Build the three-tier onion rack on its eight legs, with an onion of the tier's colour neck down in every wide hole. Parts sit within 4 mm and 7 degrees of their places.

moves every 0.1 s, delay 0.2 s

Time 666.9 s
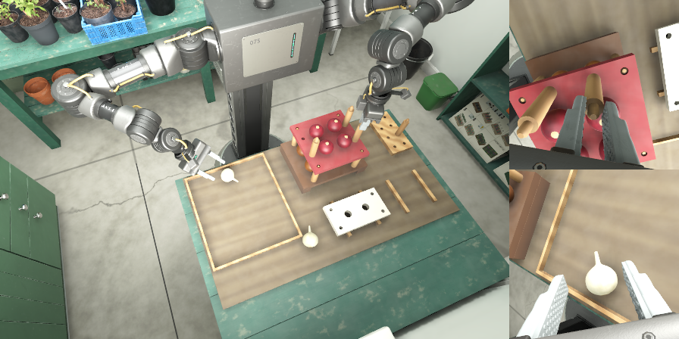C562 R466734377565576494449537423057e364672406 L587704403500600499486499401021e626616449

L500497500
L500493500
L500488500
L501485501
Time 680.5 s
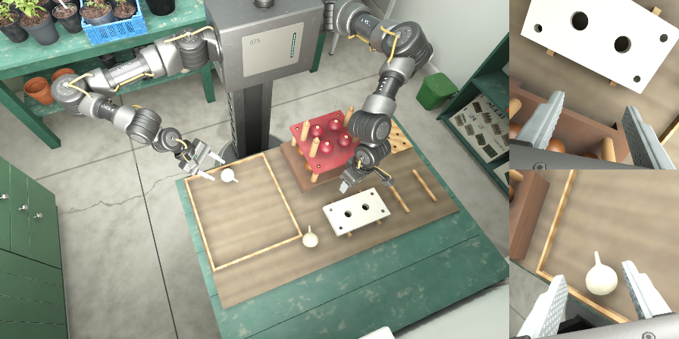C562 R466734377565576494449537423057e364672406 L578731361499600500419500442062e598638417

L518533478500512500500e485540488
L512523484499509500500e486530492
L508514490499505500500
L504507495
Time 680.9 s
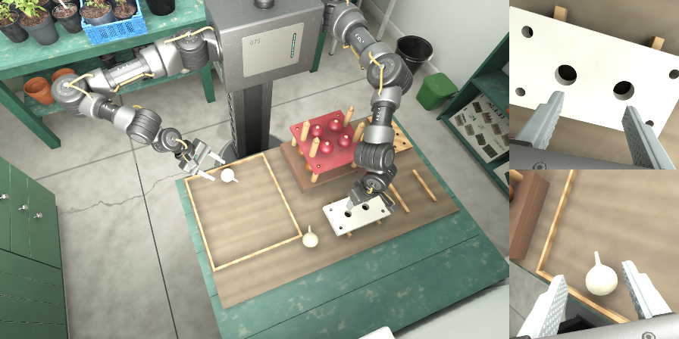C562 R466734377565576494449537423057e364672406 L588748350500600501408500460062e593657410

hold
hold
hold
L500505500
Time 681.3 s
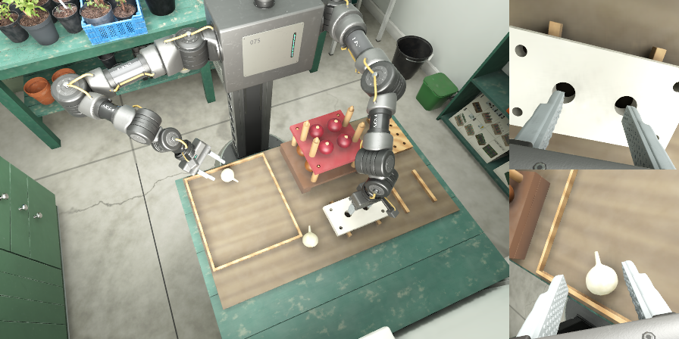C562 R466734377565576494449537423057e364672406 L589751348500600500407500463062e590662409

L499510500500501500500
L499512500e496514499
L499510500e497513500
L500510500
L500510500
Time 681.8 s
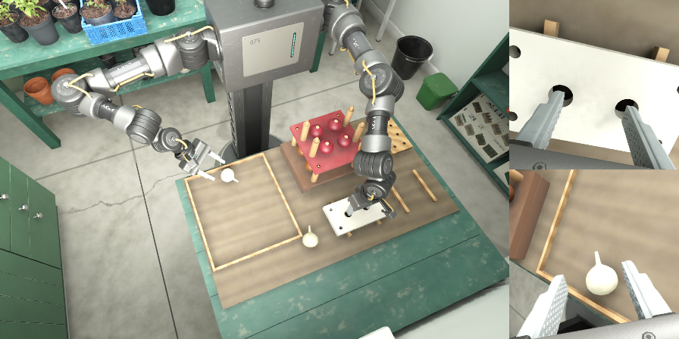C562 R466734377565576494449537423057e364672406 L589754348500600500407500464062e589665409

L500509500
L500508501
L500506500
L500504500
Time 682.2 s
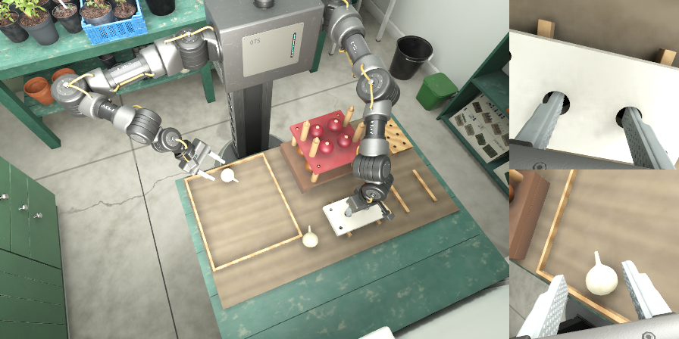C562 R466734377565576494449537423057e364672406 L589758348500600500407500464062e588668408

hold
hold
hold
L501500500500500500473
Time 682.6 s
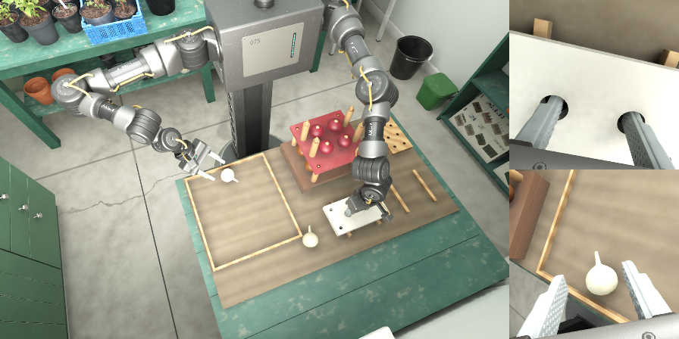C562 R466734377565576494449537423057e364672406 L588760348500600500407500464062e588670408

hold
L500500500
hold
hold
hold
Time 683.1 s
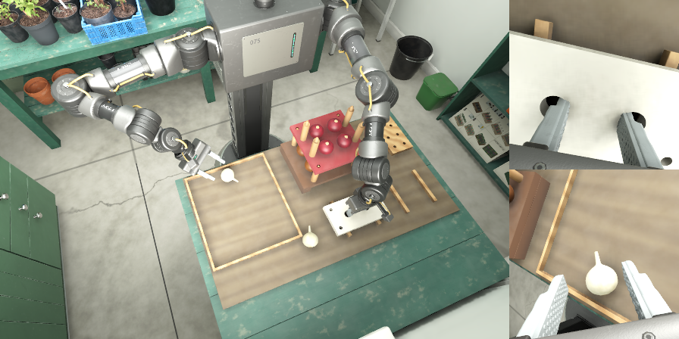C562 R466734377565576494449537423057e364672406 L589760348500600500407500464046e588670408

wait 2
L500495501
L500489501
L501479500
L500470500
L499459503
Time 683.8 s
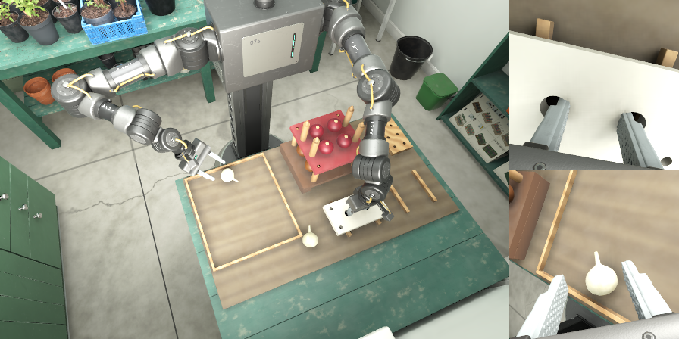C562 R466734377565576494449538423057e364672406 L589757348500600500407500464046e589668409

L498452506
L496449512
L492449518
L489448524
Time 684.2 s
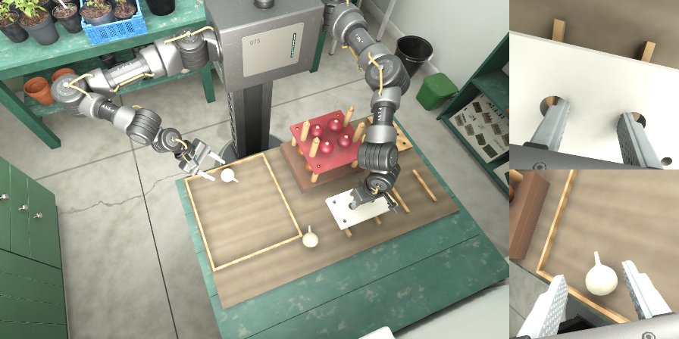C562 R466734377565576494449538423057e364672406 L588741349500600500407500464046e591657410

L487448529e520453521
L486449533e517452524
L485449534e511450526
L485449535e508454527
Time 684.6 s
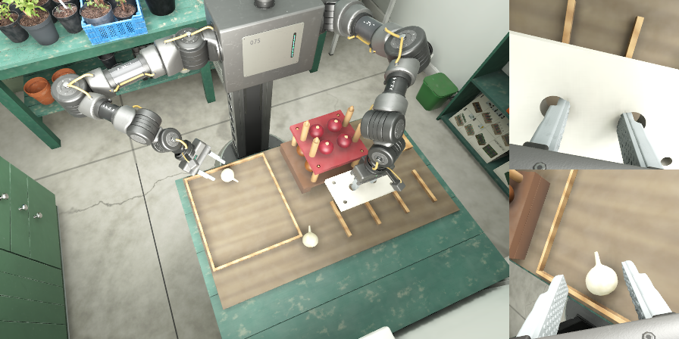C562 R466734377565576494449538423057e364672406 L584721359500600499407500464046e599640417

L485451534e505457527
L485459534e503462527
L485467534e504469524
L485478534e508479520
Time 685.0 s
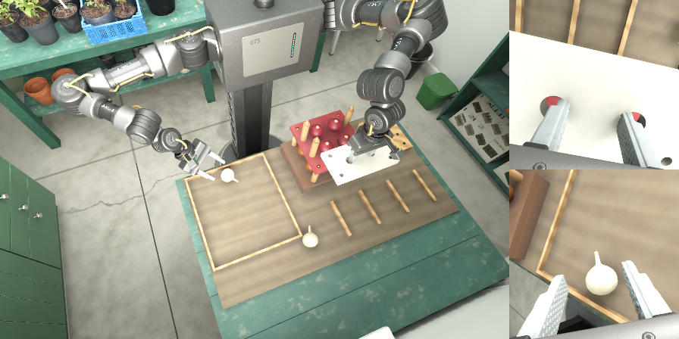C562 R466734377565576494449538423057e364672406 L578702372500600499407500464046e604622427

L486487534e511487516
L486495533e511492513
L486499533
L485501533
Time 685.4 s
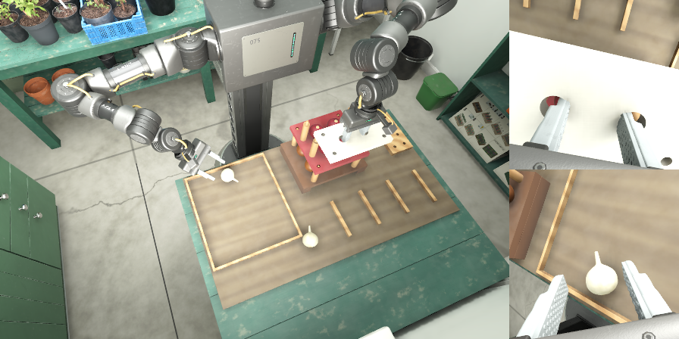C562 R466734377565576494449538423057e364672406 L572694385500600499407500464046e606613436

L485503533
L487506530
L489508524
L492508517
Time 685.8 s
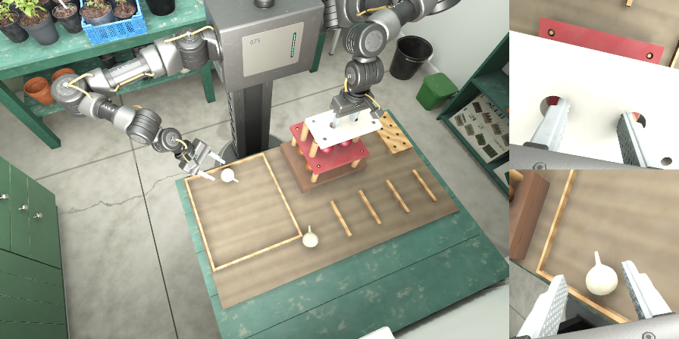C562 R466734377565576494449538423057e364671406 L567695396500600500407500464046e611611440

L495505510
L498502505
hold
hold
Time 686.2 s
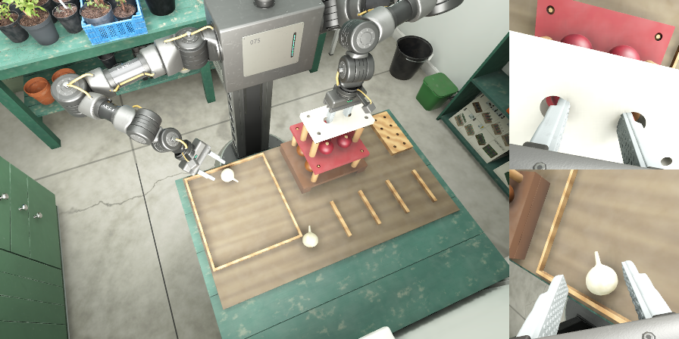C562 R466734377565576494449537423057e364671406 L564698404500600500407500464046e613612440

hold
L500502500
L501505500
L501506500
L500506500
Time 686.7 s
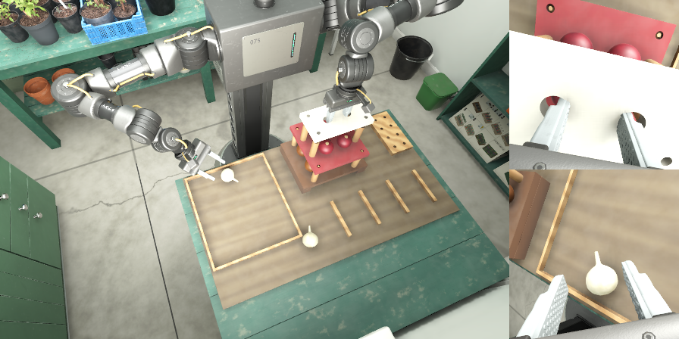C562 R466734377565576494449537423057e364671406 L564698404500600500407500464046e613613440

L500504500
L500503500
hold
hold
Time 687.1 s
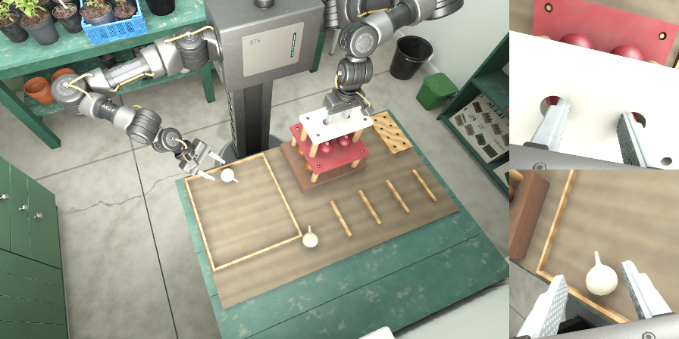C562 R466734377565576494449537423057e364671406 L564701404500600500407500464046e613614439

L500504500
L500507500
L500510501
L500511501
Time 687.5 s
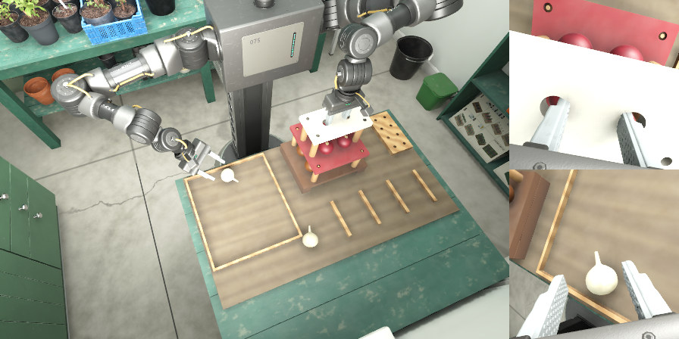C562 R466734377565576494449537423057e364671406 L564701404500600500407500464046e613614438

L501512500e499504497
L501510500
L500507501
L500507501
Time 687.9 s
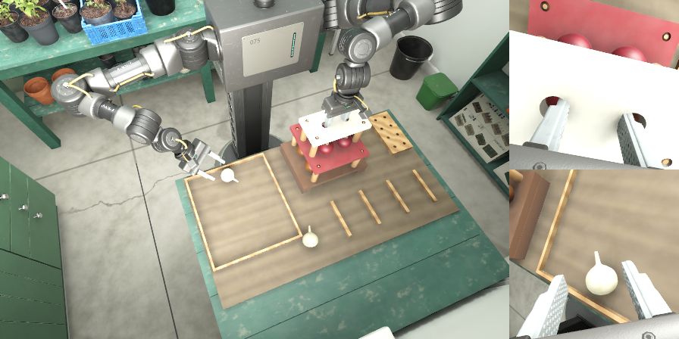C562 R466734377565576494449537423057e364672406 L564704404500600500407500464046e613616437

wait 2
R500499500 L501503500
R500499501 L501500500500500500516
R500497504
R500497506 L501499499
R499500508 L500495500
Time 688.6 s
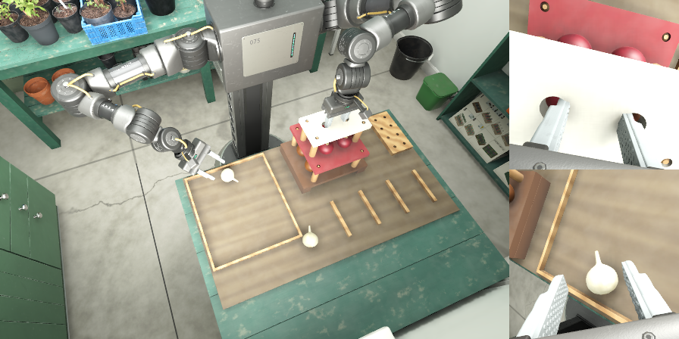C562 R466734377565576494449537423057e364672406 L564704404500600500407500463046e613616438

R498505510 L500490501
R498514511 L500480501
R498521510 L502472501
R498527509 L507469502
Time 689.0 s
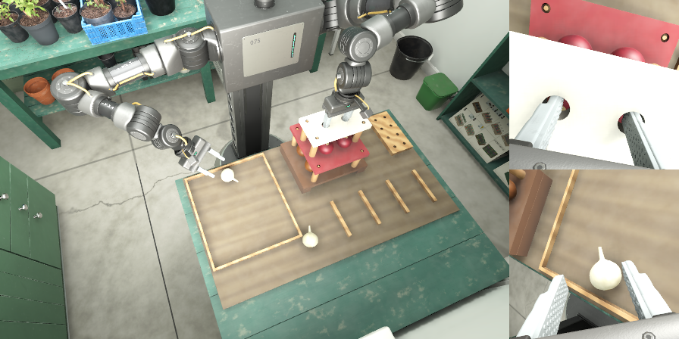C562 R465734379565576494449537423057e363672407 L564703404500600500407500463062e613615438

R498528508 L515471505
R500522506 L525479510e513486526
R500514503 L534488514500500500518e517486532
R500507502 L542495517e523492534
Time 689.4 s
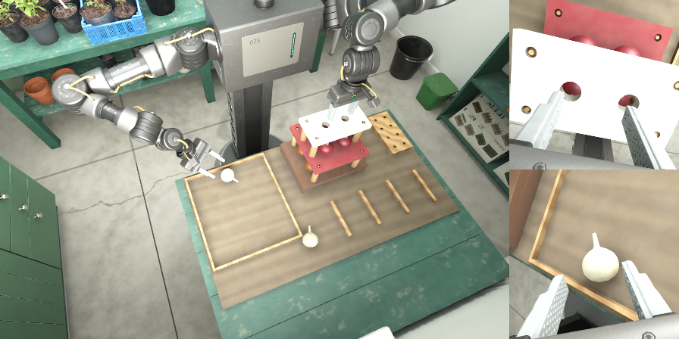C562 R464744383565576494449538423057e363674408 L566691405500600500407500463062e614609445

R500502501 L546500518e528500532
L547507518e531509528
L547513518e531513527
L547523518
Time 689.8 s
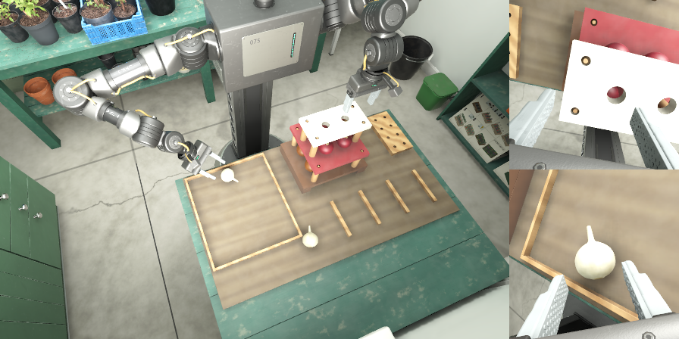C562 R464748384565576494449538423057e363675408 L582688411500600499407500464080e623606458

L545530518
L541533517
L534530514
L523523509
